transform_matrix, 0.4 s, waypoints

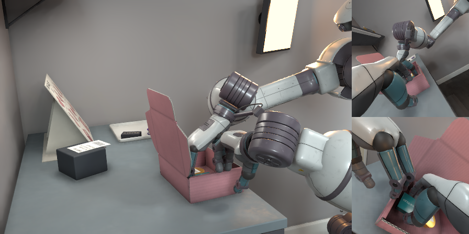R 784 208 889, 1 -1 -100, 98 18 1, 50, tips 22 21 153, 30 92 154, 5 91 155. L 743 305 930, 8 -45 -89, -15 88 -45, 49, tips 22 -23 153, 30 -93 155, 6 -93 155. Base. Camera 1026 1145 1283, -18 -96 -22, -98 19 -5
right matrix: -0.180 0.984 0.008 0.784 0.984 0.180 -0.007 0.208 -0.008 0.007 -1.000 0.889; gripper: 0.050; thumb: 0.022 0.021 0.153; index: 0.030 0.092 0.154; middle: 0.005 0.091 0.155
left matrix: -0.986 -0.148 0.083 0.743 -0.169 0.879 -0.447 0.305 -0.007 -0.454 -0.891 0.930; gripper: 0.049; thumb: 0.022 -0.023 0.153; index: 0.030 -0.093 0.155; middle: 0.006 -0.093 0.155
base: 0.000 0.000 0.000

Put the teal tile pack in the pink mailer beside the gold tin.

right matrix: -0.182 0.983 0.004 0.786 0.983 0.182 -0.003 0.208 -0.004 0.004 -1.000 0.887; gripper: 0.052; thumb: 0.022 0.020 0.153; index: 0.030 0.093 0.154; middle: 0.005 0.092 0.155
left matrix: -0.986 -0.146 0.075 0.744 -0.164 0.891 -0.423 0.304 -0.005 -0.429 -0.903 0.919; gripper: 0.034; thumb: 0.021 -0.023 0.153; index: 0.030 -0.084 0.153; middle: 0.006 -0.095 0.155
